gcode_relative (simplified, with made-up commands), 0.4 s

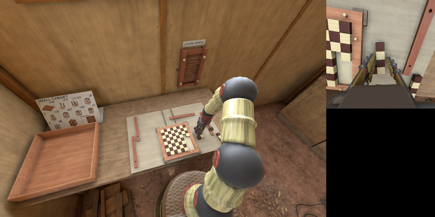R 497 -220 43, 0 -1 -100, 26 -96 1, 39. Base. Camera 53 175 970, 62 -11 -77, -18 -98 0

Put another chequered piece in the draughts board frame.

G91 G1 X-0.3 Y0.4 Z-0.4 A0.0 B0.0 C0.0 S17.7
